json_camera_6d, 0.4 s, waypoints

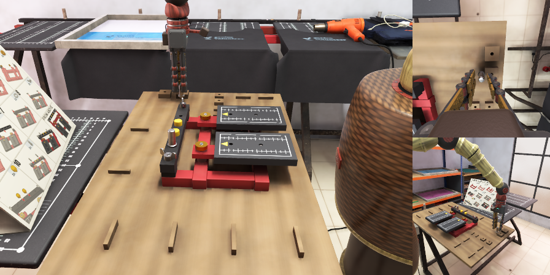R -84 -174 1091, 1 87 49, 4 -49 87, 31. Camera 461, -1 -87 -50
{"arm": {"position": [-0.084, -0.174, 1.091], "rotation": [-0.999, -0.011, 0.034, 0.035, -0.493, 0.870], "gripper": 0.031}}

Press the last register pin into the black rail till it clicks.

{"arm": {"position": [-0.083, -0.158, 1.100], "rotation": [-0.999, -0.015, 0.034, 0.037, -0.497, 0.867], "gripper": 0.007}}
